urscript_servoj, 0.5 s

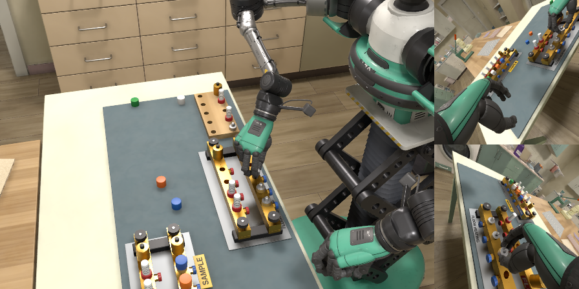R joints 90 35 -104 120 42 -55 63, 421 29 84, 3 2 -100, 79 61 3, 15, tips 15 30 124, 23 60 125, 6 59 125, -10 43 56, -22 42 51. L joints 100 102 -97 111 105 -54 -28, 417 419 170, 0 -1 -100, -85 53 0, 42, tips 15 -18 124, 24 -75 126, 6 -75 125, -9 -40 66, -21 -39 60. Torso joints 264. Base. Camera 821 857 945, -26 -72 -65, -94 34 0
servoj([1.5788, 0.6182, -1.8115, 2.0915, 0.7381, -0.9634, 1.1013]) # right
rq_move(216) # right
set_thumb([0.015, 0.030, 0.124]) # right
set_index([0.023, 0.060, 0.125]) # right
set_middle([0.006, 0.059, 0.125]) # right
set_ring([-0.010, 0.043, 0.056]) # right
set_little([-0.022, 0.042, 0.051]) # right
servoj([1.7455, 1.7802, -1.6862, 1.9456, 1.8315, -0.9439, -0.4838]) # left
rq_move(144) # left
set_thumb([0.015, -0.018, 0.124]) # left
set_index([0.024, -0.075, 0.126]) # left
set_middle([0.006, -0.075, 0.125]) # left
set_ring([-0.009, -0.040, 0.066]) # left
set_little([-0.021, -0.039, 0.060]) # left
set_torso([0.264])
set_base([0.000, 0.000, 0.0000])

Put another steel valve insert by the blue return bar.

servoj([1.5454, 0.6142, -1.8244, 2.0786, 0.6898, -0.9516, 1.1149]) # right
rq_move(255) # right
set_thumb([0.018, 0.057, 0.114]) # right
set_index([0.021, 0.045, 0.120]) # right
set_middle([0.006, 0.047, 0.120]) # right
servoj([1.7456, 1.7784, -1.6862, 1.9435, 1.8321, -0.9443, -0.4841]) # left
rq_move(145) # left
set_index([0.023, -0.074, 0.126]) # left
set_base([0.000, 0.000, 0.0004])
